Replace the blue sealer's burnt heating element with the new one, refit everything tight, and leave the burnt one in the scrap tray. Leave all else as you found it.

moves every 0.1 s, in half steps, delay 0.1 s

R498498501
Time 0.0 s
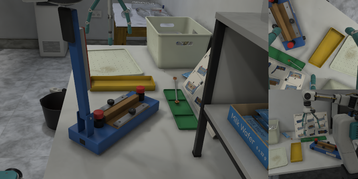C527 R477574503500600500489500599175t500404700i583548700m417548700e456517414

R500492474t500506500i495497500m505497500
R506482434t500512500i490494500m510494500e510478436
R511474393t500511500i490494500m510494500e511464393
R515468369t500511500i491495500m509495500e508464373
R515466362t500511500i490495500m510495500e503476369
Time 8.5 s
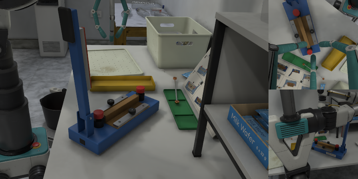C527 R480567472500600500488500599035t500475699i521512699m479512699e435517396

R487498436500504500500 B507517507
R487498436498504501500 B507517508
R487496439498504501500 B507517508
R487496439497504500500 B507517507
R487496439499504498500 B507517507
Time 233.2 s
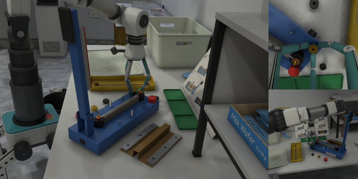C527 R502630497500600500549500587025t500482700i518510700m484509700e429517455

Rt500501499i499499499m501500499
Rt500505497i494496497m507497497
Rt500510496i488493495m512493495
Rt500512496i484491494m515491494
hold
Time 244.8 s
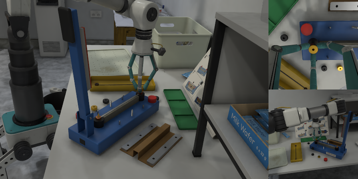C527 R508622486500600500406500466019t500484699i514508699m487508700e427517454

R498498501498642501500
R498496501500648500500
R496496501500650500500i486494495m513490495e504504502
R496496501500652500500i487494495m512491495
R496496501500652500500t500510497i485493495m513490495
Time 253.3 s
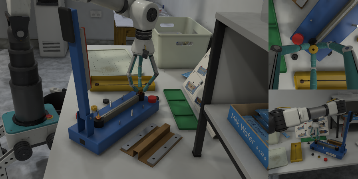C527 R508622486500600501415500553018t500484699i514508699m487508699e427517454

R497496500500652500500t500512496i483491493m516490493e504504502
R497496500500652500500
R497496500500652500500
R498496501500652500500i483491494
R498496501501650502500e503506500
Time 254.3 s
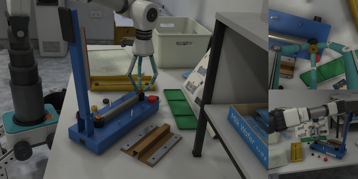C527 R508622486500600500586500551018t500484698i514508699m487508699e427517454

R497496500500652500500
R498496501500652500500
R498496501500650500500
R498496501500650500500
R498496501500652500500
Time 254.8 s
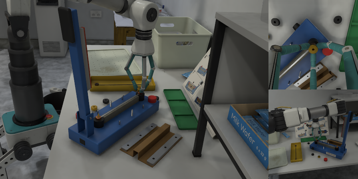C527 R508622486500600500588500453018t500484698i514508699m487508699e427518454

R498496501500652500500e504504502
R497496503500652500500
R498496501500652500500
R498496501500652500500
R498496501500652500500e503506500
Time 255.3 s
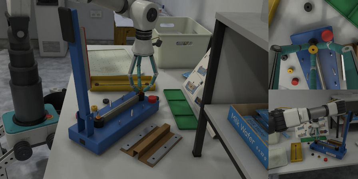C527 R508622486500600500506500400018t500484698i513508699m487508699e427518454

R498496501500626500500
R498496501500584500500
hold
hold
hold
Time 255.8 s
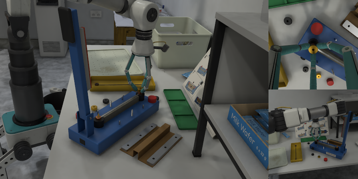C527 R508622486500600500443500418018t500484698i513508699m487508699e427518454

hold
R497496500500496500500t500508497i488493495m513492495
R497496500500486500500t500503500i496498499m504497499
R497496500500450500500t500499500i501500500m499500500
R497496503499410498500t500499500i501501500m499501500
R497498503499380498500t500499500i502501500m499502500
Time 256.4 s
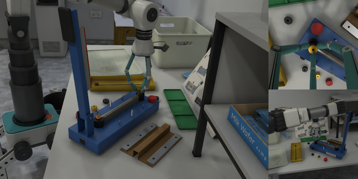C527 R508622486500600500449500414020t500483699i514509699m485508699e427518454

R497498503500364500500t500498500i502501500m499502500
R497498500500360500500e503506500
R497498500500358500500i502501500m498501500
R497496500502358499500t500498500i502501500
R496496501500358500500i502500500
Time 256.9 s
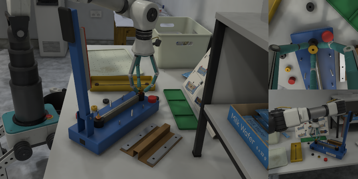C527 R509622486500600500532500405026t500481699i516510699m483510699e427518454

R497498503500358500500i502500500
R497498503500358500500m499500500
R498498501500358500500e504502502
R497496500500358500500
R497496500500358500500
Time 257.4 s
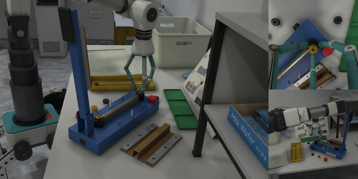C527 R508622486500600500596500472030t500479699i519511699m481511699e427517454

R498496501500358500500
R497496503500358500500e503506500
R497498503500358500500
R497498503499358498500
R497498500499358498500
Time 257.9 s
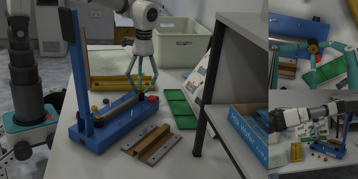C527 R508622486500600500578500563030t500479699i519511699m481511699e427518454

R497498500499358498500
R497496500500358500500
R498496501500358500500
R498496501500358500500e504502502
R497496503500358500500
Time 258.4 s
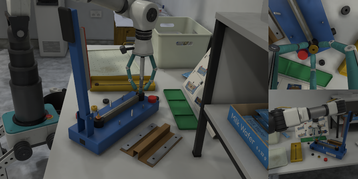C527 R508622486500600500493500600030t500479699i519511699m481511699e427517454

R496496501500358500500
R496496501500358500500
R497498500500358500500e503506500
R498498501500358500500
R498498501502364499500
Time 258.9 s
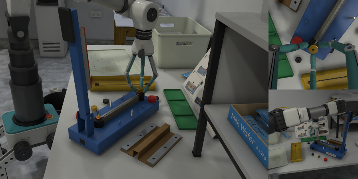C527 R508622486500600500414500552030t500479699i519511699m481511699e427517454

R498496501502400499500
R497496503500442497500
R497496500499476498500
hold
hold
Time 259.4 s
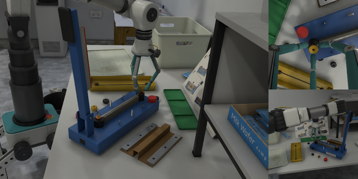C527 R508622486500600500400500492030t500479699i519511699m481511699e427517454

hold
Rt500504500i496498500m504498500
hold
Ri496498500m504498500
Rt500503500i496498500m504498500
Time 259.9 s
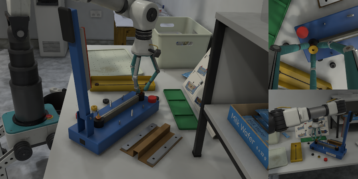C527 R508622486500600500400500491023t500482699i516509699m484509700e427517454

Rt500504501m501500500
Rt500499500i499499500m502499499
R497498503t500504498i493496497m509495497
Rt500509496i488493495m514492495
R497498503500524500500
R497496503500566500500
R497496503500606500500m512493496
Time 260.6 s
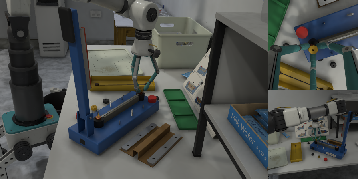C527 R508622486500600500400500496019t500484698i514508699m486508699e427517454

R497496500500632500500m511492496e503508500
R497496500500642500500i488495496m510492496
R497496500500646500500
R497498500500646500500i487495495m511491495
R498498501500648500500t500510497i485494495m513490495
